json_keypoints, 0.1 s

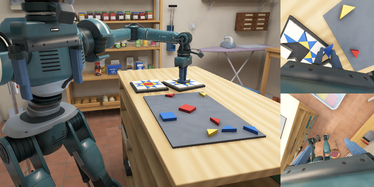R 355 -217 253, 0 0 -100, 0 -100 0, 110. L 322 569 70, 0 0 -100, -5 -100 0, 25. Base. Camera 725 -475 376, -51 79 -33, 84 54 -2
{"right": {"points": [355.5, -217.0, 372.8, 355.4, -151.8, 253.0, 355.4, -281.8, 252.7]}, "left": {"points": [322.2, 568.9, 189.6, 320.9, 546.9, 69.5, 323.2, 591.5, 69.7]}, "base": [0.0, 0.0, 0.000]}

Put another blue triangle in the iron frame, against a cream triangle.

{"right": {"points": [355.4, -216.8, 372.8, 355.3, -151.7, 252.9, 355.3, -281.7, 252.8]}, "left": {"points": [285.6, 617.8, 186.6, 280.7, 599.5, 66.6, 290.4, 636.9, 66.7]}, "base": [0.1, -0.1, -0.001]}
